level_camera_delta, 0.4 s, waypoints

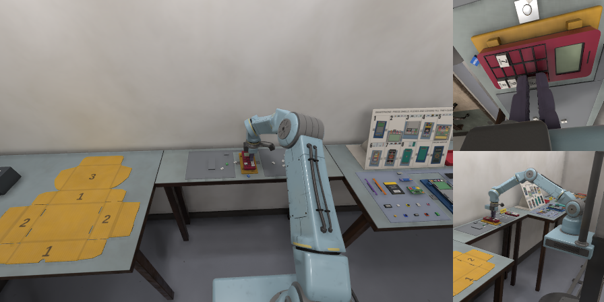R 126 684 684, 1 100 -1, -5 1 100, 9. Camera 1535, 0 68 73, 100 0 0

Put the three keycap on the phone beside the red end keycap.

R500502500500500500505
